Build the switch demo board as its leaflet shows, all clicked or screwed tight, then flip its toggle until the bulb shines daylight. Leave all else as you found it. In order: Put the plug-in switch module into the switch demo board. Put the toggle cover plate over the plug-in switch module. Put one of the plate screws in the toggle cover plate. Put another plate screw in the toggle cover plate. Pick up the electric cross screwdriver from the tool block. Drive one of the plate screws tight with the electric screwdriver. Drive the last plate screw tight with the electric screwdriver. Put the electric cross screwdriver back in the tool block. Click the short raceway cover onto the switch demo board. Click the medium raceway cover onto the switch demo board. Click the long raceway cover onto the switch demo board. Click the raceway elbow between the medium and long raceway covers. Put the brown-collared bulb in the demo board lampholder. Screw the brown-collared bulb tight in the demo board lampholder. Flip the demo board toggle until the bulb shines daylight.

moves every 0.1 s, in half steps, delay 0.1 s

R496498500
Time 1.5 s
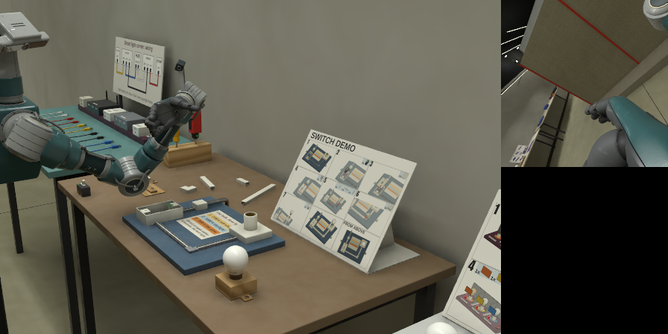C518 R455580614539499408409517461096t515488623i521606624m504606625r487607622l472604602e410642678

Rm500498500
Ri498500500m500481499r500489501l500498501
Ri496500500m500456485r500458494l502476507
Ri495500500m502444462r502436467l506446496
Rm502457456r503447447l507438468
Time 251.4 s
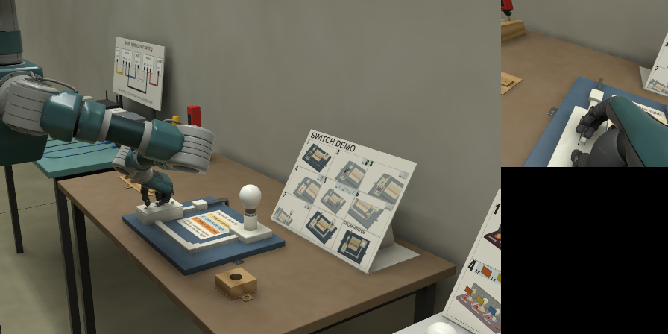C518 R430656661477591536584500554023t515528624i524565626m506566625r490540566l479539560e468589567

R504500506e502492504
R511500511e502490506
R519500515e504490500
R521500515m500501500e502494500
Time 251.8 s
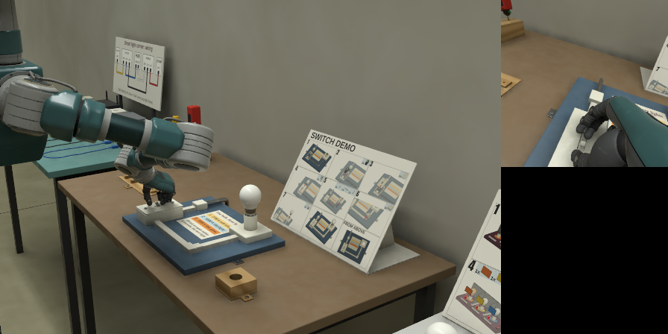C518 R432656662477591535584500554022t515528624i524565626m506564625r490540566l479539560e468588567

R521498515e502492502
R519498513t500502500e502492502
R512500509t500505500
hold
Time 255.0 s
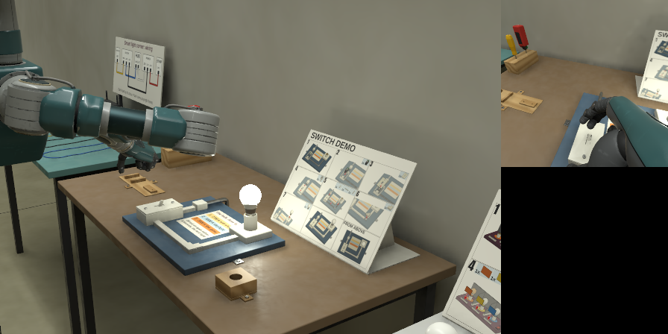C518 R419627654470584546584500554060t515509625i524584626m506584626r490540566l479539560e472579562

done
